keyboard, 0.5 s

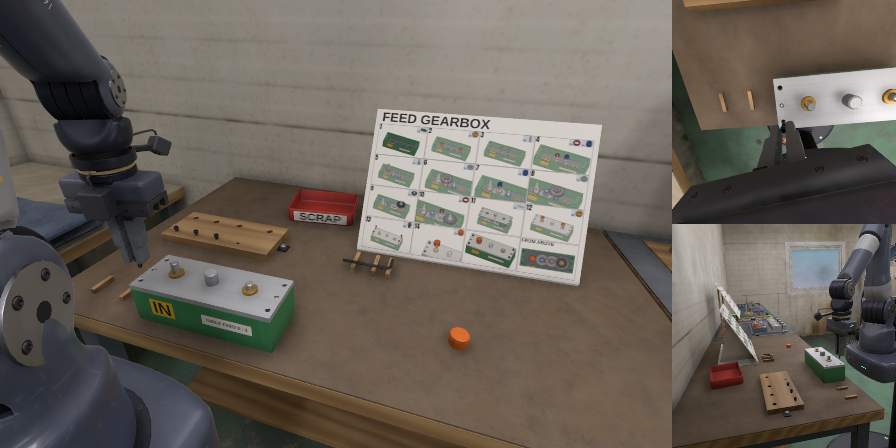R -284 280 412, 0 100 1, 100 0 -8, 9. Base. Camera 394, 1 48 88, 100 -2 0

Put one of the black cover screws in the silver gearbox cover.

> a1 f8 s2 q2 x9
